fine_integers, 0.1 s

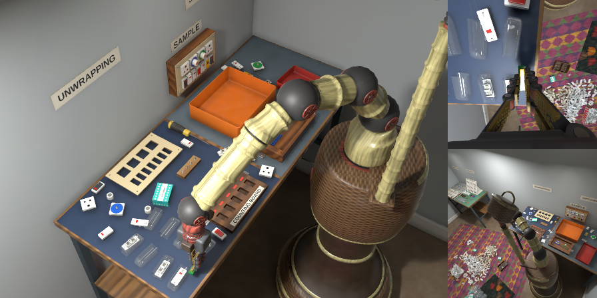R 517 501 68, 0 1 -100, -96 28 0, 8. Base. Camera 248 1228 1474, 16 -64 -75, -97 -24 0
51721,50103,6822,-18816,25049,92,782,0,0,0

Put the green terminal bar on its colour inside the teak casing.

51179,48107,12539,-18842,25087,79,0,3,-23,0
